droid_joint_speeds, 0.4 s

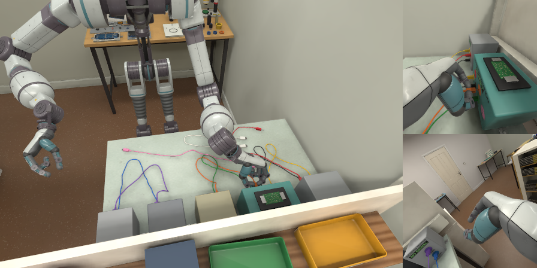R joints -5 60 -7 123 -14 -38 147, 608 -395 161, 74 51 -44, 57 -82 1, 12, tips 22 35 153, 23 80 155, 8 55 93. L joints 37 11 -8 91 -29 -92 108, 782 379 80, 52 7 -85, 14 -99 1, 0, tips 23 -43 133, 27 -70 136, 9 -56 77. Torso joints 536. Base. Camera 1180 28 943, -63 17 -76, 21 98 4

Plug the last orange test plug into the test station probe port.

[0.00, 0.00, 0.00, 0.00, 0.00, 0.00, 0.00, 0.90, 0.000, 0.000, 0.000, 0.000, 0.000, 0.000, 0.000, 0.000, 0.000, 0.01, 0.00, 0.00, -0.02, 0.00, 0.01, 0.00, 1.00, 0.002, -0.006, -0.003, 0.003, 0.003, -0.003, 0.000, 0.000, 0.003, 0.000, 0.000, 0.000, 0.000]
